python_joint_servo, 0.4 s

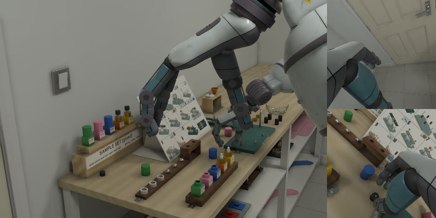R joints 79 107 -72 121 57 -37 52, 525 -608 53, 1 0 -100, 97 -25 1, 33, tips 21 31 153, 33 85 155, 9 85 154. L joints 117 55 -35 99 70 -112 29, 699 397 517, 0 0 -100, -100 0 0, 119, tips 21 14 152, 30 -130 154, 6 -130 154. Torso joints 398. Base. Camera 731 994 733, 4 -95 -31, -100 -3 -3
right.servo_j([1.384, 1.861, -1.257, 2.113, 0.988, -0.638, 0.905])
right.gripper.move(0.033)
right.move_thumb(0.021, 0.031, 0.153)
right.move_index(0.033, 0.085, 0.155)
right.move_middle(0.009, 0.085, 0.154)
left.servo_j([2.036, 0.959, -0.610, 1.726, 1.221, -1.952, 0.511])
left.gripper.move(0.119)
left.move_thumb(0.021, 0.014, 0.152)
left.move_index(0.030, -0.130, 0.154)
left.move_middle(0.006, -0.130, 0.154)
torso.move(0.398)
base.move(0.000, 0.000, 0.000)

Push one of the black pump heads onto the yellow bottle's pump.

right.servo_j([1.381, 1.855, -1.266, 2.110, 0.969, -0.632, 0.914])
right.move_thumb(0.022, 0.032, 0.153)
